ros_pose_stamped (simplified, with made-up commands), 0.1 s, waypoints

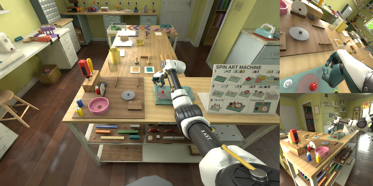R 635 -408 64, 2 1 -100, 94 35 2, 0, tips 17 34 107, 19 54 108, 7 43 71, -10 41 64, -22 39 57. Base. Head -23 42. Camera 77 -37 617, 67 -28 -69, -39 -92 0
pose: {position: {x: 0.6351, y: -0.4080, z: 0.0644}, orientation: {x: 0.571, y: 0.821, z: 0.008, w: 0.006}}
gripper: {position: 0.0000}
thumb: {thumb_x: 0.0173, thumb_y: 0.0345, thumb_z: 0.1066}
index: {index_x: 0.0189, index_y: 0.0535, index_z: 0.1077}
middle: {middle_x: 0.0066, middle_y: 0.0434, middle_z: 0.0713}
ring: {ring_x: -0.0097, ring_y: 0.0407, ring_z: 0.0636}
little: {little_x: -0.0216, little_y: 0.0389, little_z: 0.0573}
base: {forward: 0.0000, left: 0.0000, turn_left: 0.000}
head: {pan: -0.399, tilt: 0.740}

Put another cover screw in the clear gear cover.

pose: {position: {x: 0.6343, y: -0.4084, z: 0.0594}, orientation: {x: 0.571, y: 0.821, z: 0.008, w: 0.008}}
gripper: {position: 0.0006}
thumb: {thumb_x: 0.0173, thumb_y: 0.0360, thumb_z: 0.1057}
index: {index_x: 0.0189, index_y: 0.0520, index_z: 0.1068}
middle: {middle_x: 0.0065, middle_y: 0.0433, middle_z: 0.0722}
ring: {ring_x: -0.0097, ring_y: 0.0408, ring_z: 0.0635}
little: {little_x: -0.0214, little_y: 0.0389, little_z: 0.0572}
base: {forward: 0.0006, left: 0.0002, turn_left: 0.000}
head: {pan: -0.395, tilt: 0.735}
